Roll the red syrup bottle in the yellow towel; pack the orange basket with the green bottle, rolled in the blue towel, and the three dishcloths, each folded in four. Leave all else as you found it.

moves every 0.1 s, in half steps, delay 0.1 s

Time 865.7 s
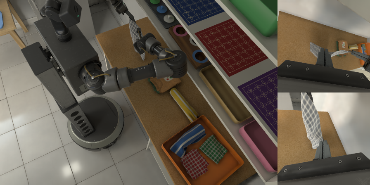C564 R516766476520569570583450526002e542689387 L493761522567573490527463411002e399710568

R519482502490508490500 L508508506495486496500
R510492500494504495500 L503504502497492498500
hold
hold
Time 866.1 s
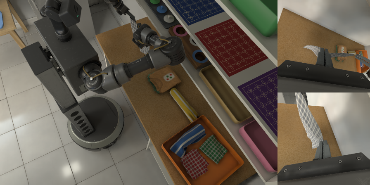C564 R519762477527572564581447526002e538683392 L494763523569572493533459415002e399712568

hold
L500500500
hold
R498498499501500498500
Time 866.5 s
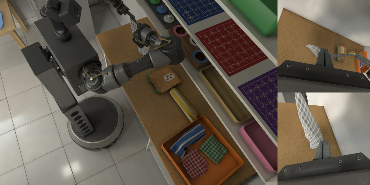C564 R519763477527572564581447526002e538683392 L494763523569572493534459415002e399712568

hold
R498500499
hold
hold
